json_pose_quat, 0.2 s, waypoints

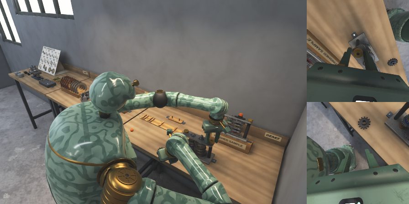R 332 2 956, 1 50 -86, 100 -1 1, 44. L 596 0 981, 0 1 -100, -96 27 1, 38. Base. Camera 40 -594 1648, 32 81 -49, 93 -37 -2
{"right": {"position": [0.332, 0.002, 0.956], "rotation": [0.181, -0.685, -0.680, -0.187], "gripper": 0.044}, "left": {"position": [0.596, 0.000, 0.981], "rotation": [0.000, 0.605, -0.797, -0.004], "gripper": 0.038}, "base": [0.000, 0.000, 0.000]}

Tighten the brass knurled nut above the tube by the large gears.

{"left": {"position": [0.595, 0.000, 0.981], "rotation": [0.000, 0.563, -0.827, -0.001]}}
